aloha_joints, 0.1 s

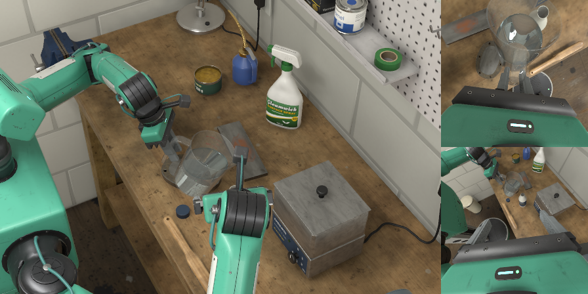R joints 84 71 -35 115 -52 89 -16, 436 -285 463, 22 70 -68, 96 -27 2, 110. L joints 69 37 -57 132 -108 103 49, 467 103 201, 31 -20 -93, -58 -82 -2, 22. Torso joints 661. Camera 60 -1088 1528, 28 63 -72, 91 -42 -1
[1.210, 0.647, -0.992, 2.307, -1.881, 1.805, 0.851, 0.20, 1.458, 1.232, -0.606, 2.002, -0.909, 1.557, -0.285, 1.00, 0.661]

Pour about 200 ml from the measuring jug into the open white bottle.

[1.285, 0.617, -1.077, 2.318, -1.819, 1.798, 0.917, 0.00, 1.451, 1.238, -0.605, 2.007, -0.908, 1.552, -0.289, 1.00, 0.663]
